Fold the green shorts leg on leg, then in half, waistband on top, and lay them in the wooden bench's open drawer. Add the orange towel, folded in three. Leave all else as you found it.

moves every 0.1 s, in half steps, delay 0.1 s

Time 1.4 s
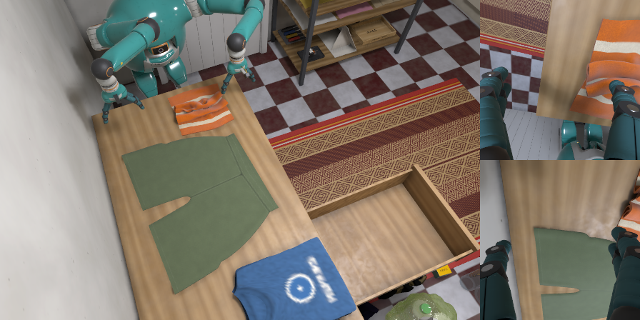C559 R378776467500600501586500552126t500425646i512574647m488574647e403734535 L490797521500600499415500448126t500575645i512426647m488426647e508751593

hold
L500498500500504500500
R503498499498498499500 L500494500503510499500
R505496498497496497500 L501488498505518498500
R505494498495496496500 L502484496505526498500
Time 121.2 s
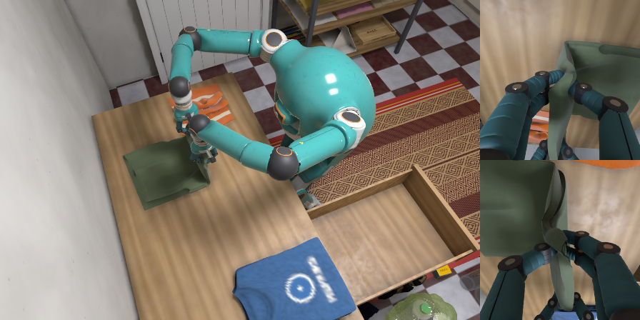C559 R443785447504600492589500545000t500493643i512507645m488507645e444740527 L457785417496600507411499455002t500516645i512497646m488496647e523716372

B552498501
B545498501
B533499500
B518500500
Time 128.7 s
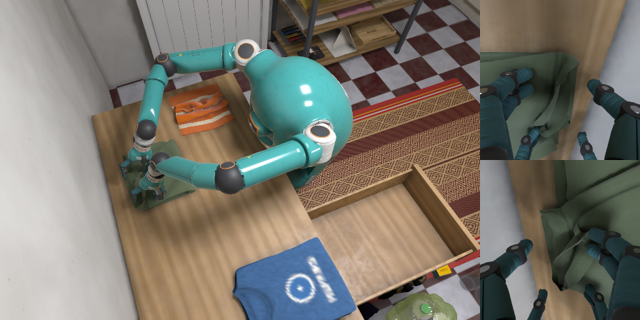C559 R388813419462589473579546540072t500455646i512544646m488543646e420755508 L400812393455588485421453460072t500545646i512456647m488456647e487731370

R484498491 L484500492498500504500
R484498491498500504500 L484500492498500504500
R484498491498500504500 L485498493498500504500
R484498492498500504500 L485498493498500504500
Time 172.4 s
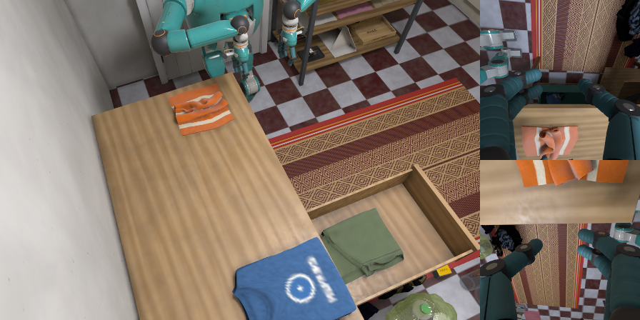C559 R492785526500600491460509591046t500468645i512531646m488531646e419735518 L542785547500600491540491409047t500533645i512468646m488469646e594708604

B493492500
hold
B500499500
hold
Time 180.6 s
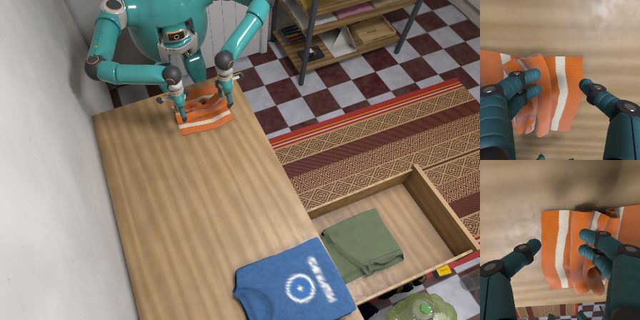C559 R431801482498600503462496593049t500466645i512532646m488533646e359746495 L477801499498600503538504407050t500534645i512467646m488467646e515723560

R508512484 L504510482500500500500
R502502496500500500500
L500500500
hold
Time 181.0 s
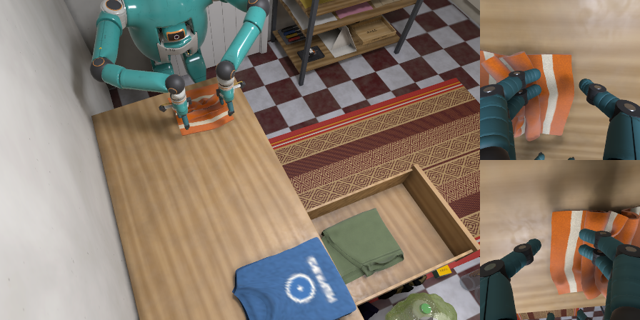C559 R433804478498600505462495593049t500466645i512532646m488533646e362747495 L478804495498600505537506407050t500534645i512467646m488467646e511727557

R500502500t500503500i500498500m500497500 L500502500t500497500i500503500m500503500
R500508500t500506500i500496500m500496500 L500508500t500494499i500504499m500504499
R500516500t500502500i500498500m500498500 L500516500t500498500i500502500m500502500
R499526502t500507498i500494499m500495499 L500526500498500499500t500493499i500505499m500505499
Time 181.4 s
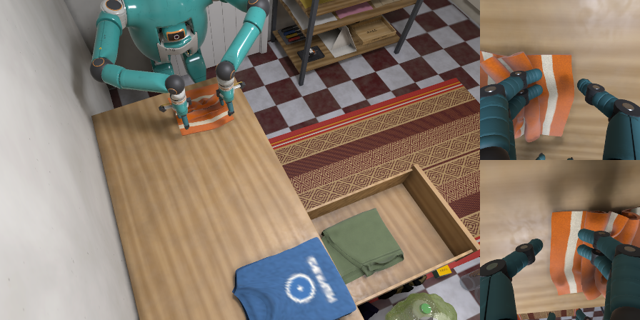C559 R433805478498600505462495593043t500470645i512530646m488530646e362748495 L478805494498600505537505407044t500530645i512470646m488470646e511728557

R499534502498500499500t500499500i500500501m500500501 L503532499t500501501i500500501m500500501e499508497
R499538502i500501501m500501501 L503534499
R497538501 L503534499498500499500
R499536502i500501500 L502536501
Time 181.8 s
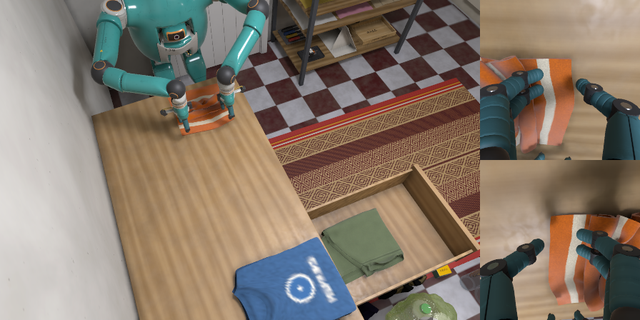C559 R432813478498600504462496593043t500470645i512530647m488530647e362751495 L478812494498600504537504407043t500530646i512470647m488470647e511730556

R500534500498500499500 L500534500498498499500
R498530499 L502528501
R497520501 L503520499
R499510502 L500510500
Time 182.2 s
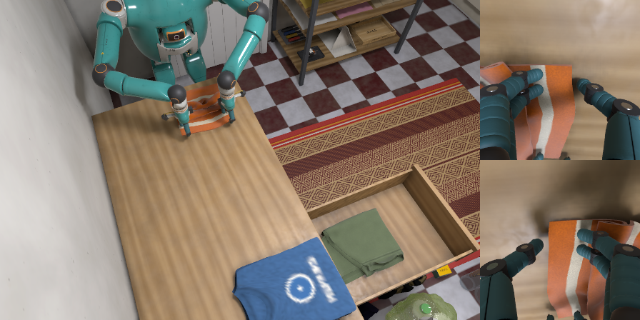C559 R432819478499600503462496593044t500469645i512530647m488530647e361755496 L479819494499600503538503408044t500531646i512470647m488470647e511734555

L500504500
hold
hold
R501502498 L500502500
R501504498 L500504500
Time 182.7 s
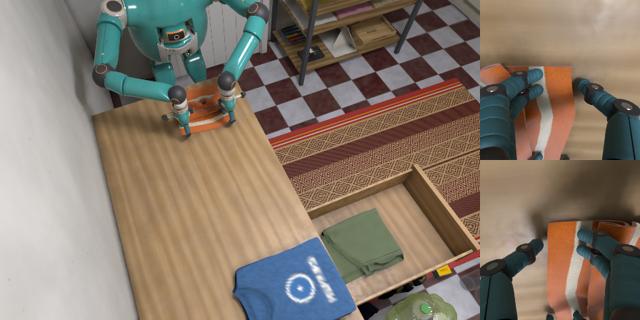C559 R432820478499600503462496593044t500469645i512530647m488530647e361756496 L479820494499600503538503408044t500531646i512470647m488470647e511734555

R500506500 L500504500
L500504500
R500502500
hold
hold
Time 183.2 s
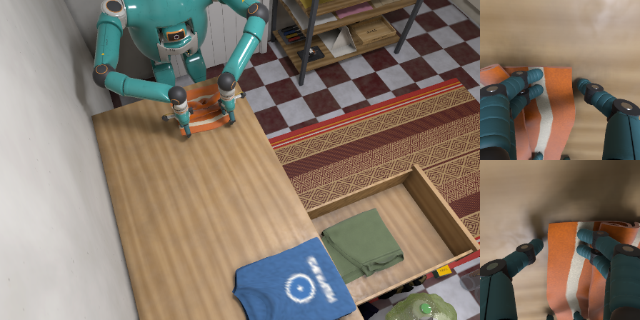C559 R432821478499600503462496593044t500469645i512530647m488530647e361756496 L479820494499600503538503408044t500531646i512470647m488470647e511735555

L500504500
R500502500 Li500500499m500500499
L500504500
hold
R500502500
L500504500
Rm500500499
Li500499501m500500501
hold
Lt500501500
R500502500
R500504500i500501500m500500501
hold
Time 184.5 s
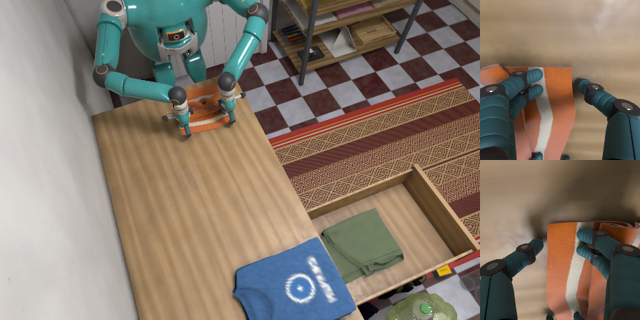C559 R432822479499600503462496593043t500469645i512529646m488530646e361756496 L479820494499600503538503408044t500531646i512470646m488470647e511735555

Ri500501500
Rm500501500
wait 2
R500502500504500502500t500504500i500496500m500496500 L499504502504500502500t500495500i500505500m500505500
R498502504505500503500 L498504504505500503500
R497502505504500502500t500504500i500496500m500496500 L497506505505500503500t500495500i500505500m500505500
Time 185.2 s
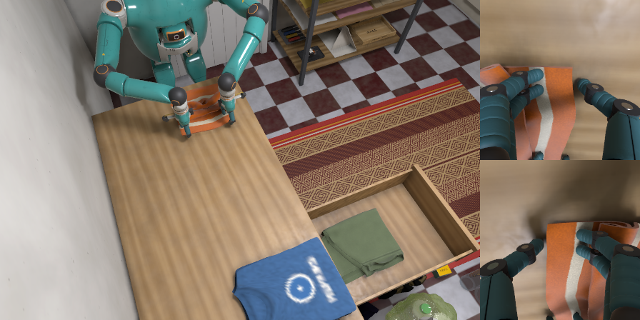C559 R432822479498600506463494593040t500471645i512528646m488528646e362756496 L479820494498600504538505408041t500530646i512472647m488472647e511735554

R497502505502500501500t500504500i500496500m500496500 L497506507t500495500i500505500m500505500
R497502505502500501500t500504500i500496500m500496500 L496506509t500495500i500505500m500505500
R497502505t500504500i500496500m500496500 L498506510t500494500i500505500m500505500
R497502507502500501500t500504500i500496500m500496500 L498506510504500500500t500494500i500505500m500505500
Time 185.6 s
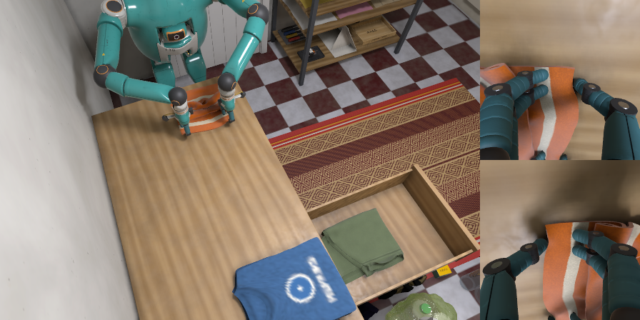C559 R432822480497600507463493592031t500475645i512523646m488523646e362757496 L478820495497600506538506408032t500526646i512478646m488478647e511735554

R497502507t500504500m500496500 L498506510t500494500i500505500m500505500
R497504505502500501500t500504501i500497501m500496501 L498506510t500494500i500504500m500505500
R497504505t500504501i500497501m500496501 L498506510t500494500i500504500m500505500
R497504507t500505500i500496501m500495500 L498506510t500494500i500504500m500505500
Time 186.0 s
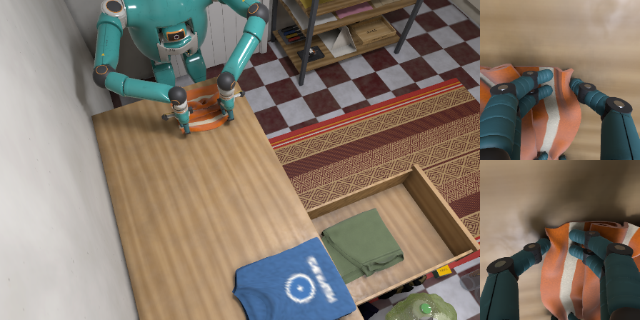C559 R431822481497600508463492592023t500479646i512519646m488519647e361757496 L478820497498600507538507408020t500520646i512484646m488484646e511735555

R496504509t500506499i500495500m500494499 L498506508t500494499i500504500m500505500
Rt500506500i500495500m500494500 Lt500494499i500504500m500504500
Rt500505500i500496500m500495500 Lt500495500i500504501m500504501
Rt500505500i500496500m500496500 Lt500496500m500504500
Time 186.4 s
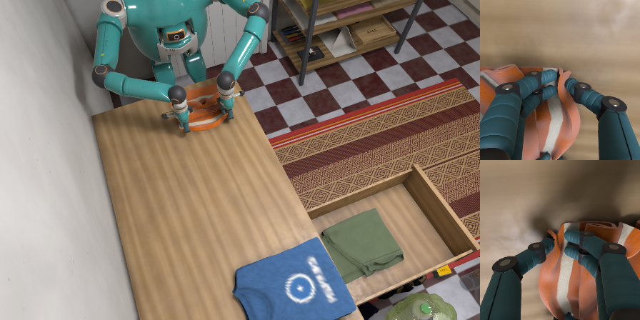C559 R431822483497600508463492592011t500485646i512513646m488513647e360757496 L477820498497600507538508408008t500514645i512488646m488489646e512735555

Rt500506500i500496500m500495500 L500504500t500496500i500504500m500505500
Rt500506500i500495500m500495500 Lt500495500i500506500m500506500
Rt500506500i500495500m500494500 Lt500494500
Rt500507499i500494500m500493499 Lt500493499i500506499m500501499
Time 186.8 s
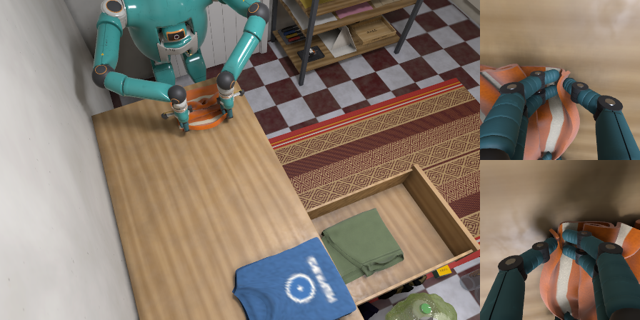C559 R431821483497600508463491592005t500489647i512511647m488510647e360757496 L477820498497600508538508408003t500512646i512492647m488491648e512735555

Rt500503499i500494500m500492499 Lt500498499i500507499
Ri500493499m500498499 Li500507499
Rt500511496i500493497m500492497 Lt500491496i500506497m500507498
Rt500522490i500486493m500485493 Lt500480490i500513493m500515494
Rt500530483i500480489m500478488 Lt500472484i500520489m500521490
R499500497498500499500t500530482i500478489m500476488 L503502499t500472483i500521488m500521489
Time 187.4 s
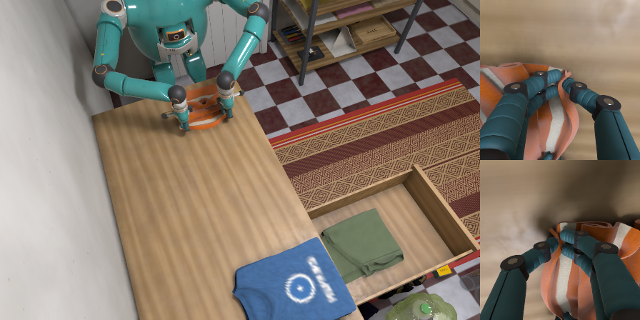C559 R431821483497600508463491592001t500490647i512508647m488508648e360757496 L477820498497600508538508408000t500510646i512494647m488493647e512735555

R499494497i500479489 L502496501498500499500i500520489
R501488498496500498500m500477488 L500488500496500498500t500473484
R502480501495500497500 L500482500494500499500
R500478500495500497500 L500478500494500499500
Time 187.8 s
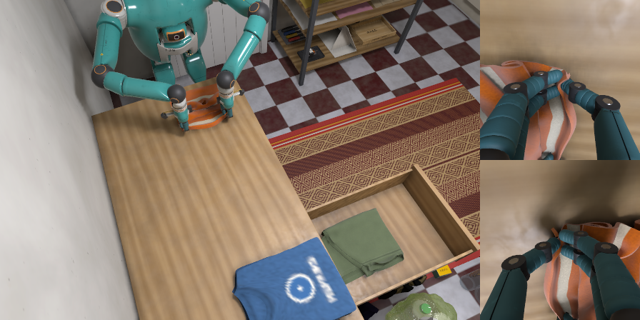C559 R431820482497600507463493592000t500492646i512507647m488508647e360756496 L477819498498600506538507408000t500508645i512495646m488494646e512734556

R501478498495500497500 L501478498495500497500
R503480495495500497500 L502480496495500497500
R503480493495500497500 L502482496495500497500
R504480491495500497500 L503480495495500497500
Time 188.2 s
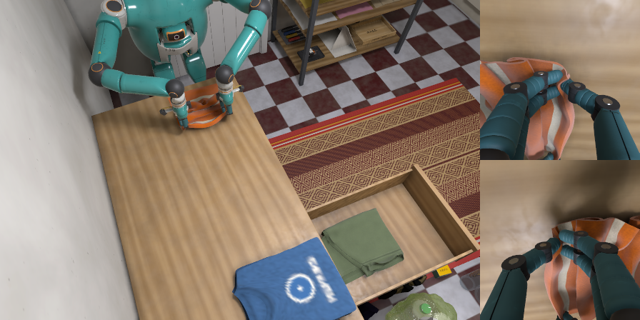C559 R431815482499600502462497593000t500492646i512507647m488507647e358753496 L477814498499600502538502408000t500508645i512495646m488494646e513730557

R504482491493500497500 L503482493495500497500
R503484488495500497500 L504484491495500497500
R504486486495500497500 L505484489495500497500
R505488489 L502486490
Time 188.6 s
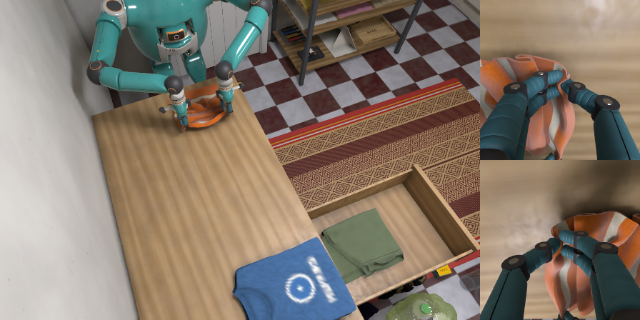C559 R432811480501600498462503593000t500492646i512507647m488507647e358751495 L478810496501600497538497408000t500508645i512495646m488494646e514727558

R503490493496500500500 L501492494496500498500
L501496498
R500500500500500500500
hold
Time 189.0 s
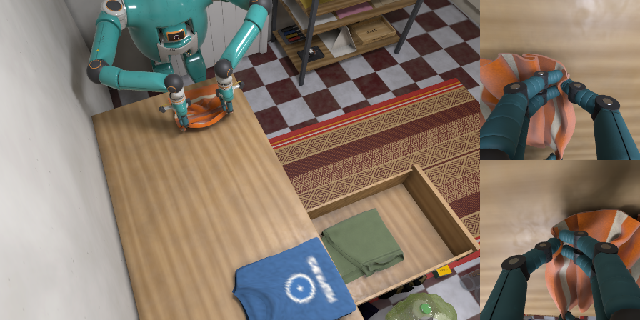C559 R433809478502600495462506592000t500492646i512507647m488507647e358750495 L479808495502600495538494408000t500508645i512495646m488494646e514726559

hold
R500500500
hold
hold
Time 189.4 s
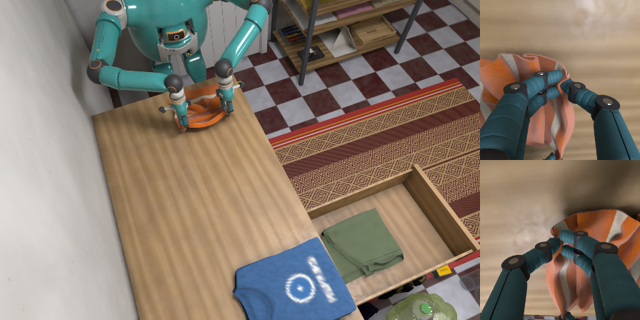C559 R432809478502600495462505592000t500492646i512507647m488507647e358750495 L479808495502600495538494408000t500508645i512495646m488494646e514726559

hold
hold
hold
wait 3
R500490500 L500490500
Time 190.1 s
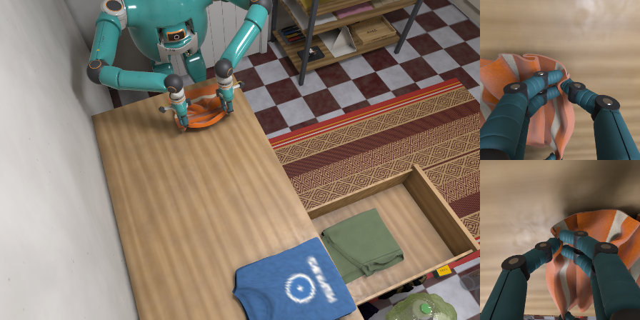C559 R432809478502600495462505592000t500492646i512507647m488507647e358750495 L479808495502600495538494408000t500508645i512495646m488494646e514726559

R500478500498500499500 L500478500498500499500
R499464502496500498500 L500464500496500498500
R499456502496500498500 L499456502496500498500e499468511
R499450502496500498500 L499452502496500498500
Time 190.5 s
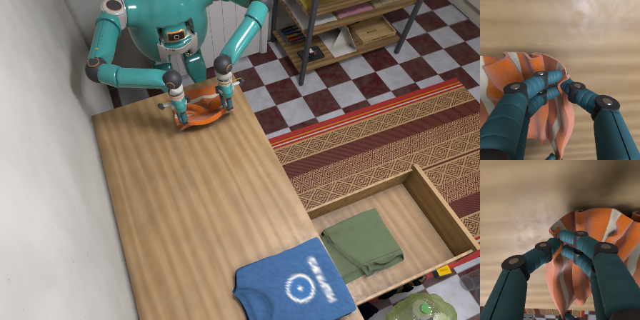C559 R432803478503600493462507592000t500492646i512507647m488507647e357748495 L478802495503600493538492408000t500508645i512495646m488494646e514724560

R499450502496500498500 L499452502496502498500
R498452499496500498500 L499454502496500498500
R498452499496500498500 L502452501496500498500
R499452502496500498500e497468503 L501452503496500498500
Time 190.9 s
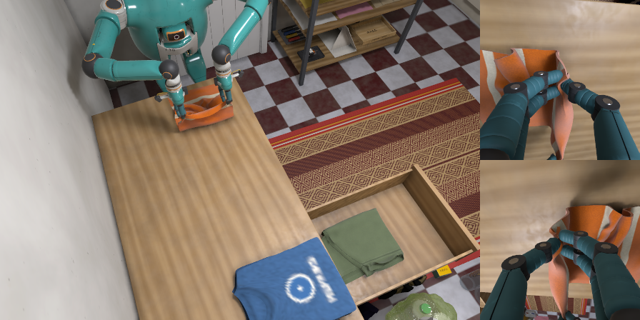C559 R432792478504599490462510592000t500492646i512507647m488507647e356742496 L478792495504599490538489408000t500508645i512495646m488494646e514717563

R499450502495502497500 L499452502496500498500
R499450502 L499454502496500498500
R499452502496500498500 L500454500496500498500
R500452500 L500452500496500498500
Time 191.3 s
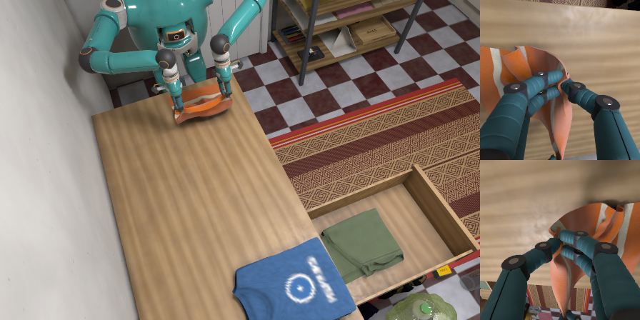C559 R432781478506599487463514592000t500492646i512507647m488508647e356736496 L478781496505599487537486408000t500508645i512495646m488494646e515712566

R497452501496500500500 L499452502496500498500
R499450502495500497500 L499452502496500498500
R499452502495500497500 L499452502496500498500
R500452500496500498500 L500452500496500498500
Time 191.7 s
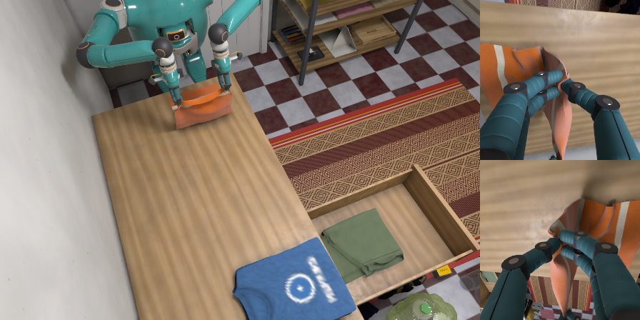C559 R432770478507598484463518591000t500492646i512507647m488508647e356731497 L478770496507598484537483409000t500508645i512495646m488494646e514708568

R500452500496500498500 L500454500496500498500
R499462502 L499464502e496480514
R498474499498500499500 L499474502498502499500
R498486499 L500486500
